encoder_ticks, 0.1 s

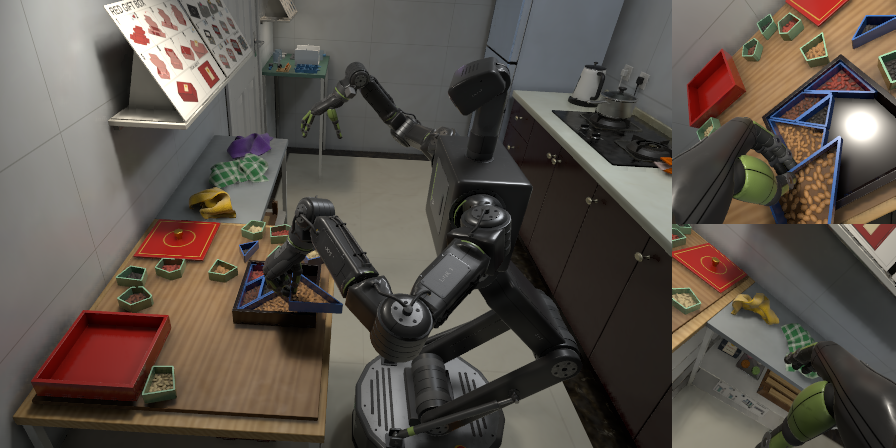R joints 45 70 -3 112 74 -102 22, 422 -413 241, 0 0 -100, 100 0 0, 96, tips 15 -12 123, 21 106 124, 4 106 125, -13 107 122, -28 104 102. L joints 77 55 -68 116 68 -91 57, 451 220 108, -24 1 -97, -97 -1 24, 0, tips 15 -40 124, 23 -53 125, 6 -53 124, -10 -42 56, -22 -42 51. Torso joints 334. Base. Camera 344 1011 798, 1 -84 -54, -100 -4 4
2555,2849,2013,3320,2886,892,2298,96,15,-12,123,21,106,124,4,106,125,-13,107,122,-28,104,102,2930,2676,1270,3371,2825,1008,2698,0,15,-40,124,23,-53,125,6,-53,124,-10,-42,56,-22,-42,51,334,0,0,2048

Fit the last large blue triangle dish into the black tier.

2553,2850,2015,3321,2886,893,2298,96,15,-12,123,21,106,124,4,106,125,-13,107,122,-28,104,102,2927,2627,1274,3347,2860,1058,2533,0,16,-59,116,21,-45,121,5,-45,120,-10,-42,56,-22,-42,51,334,0,0,2048
